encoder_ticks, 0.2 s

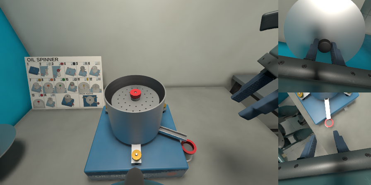R joints 108 77 -63 131 -53 99 -4, 283 -234 323, 12 32 -94, 94 -35 0, 44. L joints 98 103 -91 110 -90 96 -83, 301 517 146, 0 0 -100, -100 1 0, 31. Torso joints 273. Base. Head -2 38. Camera 116 -3 493, 79 -3 -62, -3 -100 0
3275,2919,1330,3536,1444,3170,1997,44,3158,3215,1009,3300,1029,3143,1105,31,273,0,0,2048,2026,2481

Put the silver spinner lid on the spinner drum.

3274,2921,1330,3537,1444,3169,1996,44,3236,3177,1047,3314,1066,3254,1161,20,273,0,0,2048,2026,2481
